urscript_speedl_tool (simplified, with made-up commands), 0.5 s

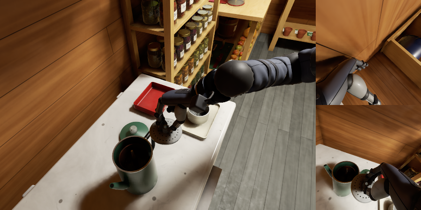R -2 426 311, -24 95 -19, -78 -7 62, 10, tips 15 34 124, 24 59 126, 6 58 124, -10 43 56, -22 42 51. L -186 238 -94, -38 -12 92, 88 26 40, 96, tips 15 12 123, 21 -106 124, 4 -106 125, -13 -107 122, -28 -104 102. Camera 649, -5 74 68, 100 6 0

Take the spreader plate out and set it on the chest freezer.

right: speedl(in_tool([-0.113, -0.044, 0.154, -0.03, 0.00, 0.09]), a=5)
right: rq_move(255)
right: set_thumb([0.000, 0.000, 0.000])
right: set_index([-0.001, -0.002, -0.001])
right: set_middle([0.000, 0.000, 0.000])
right: set_ring([0.000, 0.000, 0.000])
right: set_little([0.000, 0.000, 0.000])
left: speedl(in_tool([0.000, 0.000, 0.000, 0.00, 0.00, 0.00]), a=5)
left: rq_move(0)
left: set_thumb([0.000, 0.000, 0.000])
left: set_index([0.000, 0.000, 0.000])
left: set_middle([0.000, 0.000, 0.000])
left: set_ring([0.000, 0.000, 0.000])
left: set_little([0.000, 0.000, 0.000])
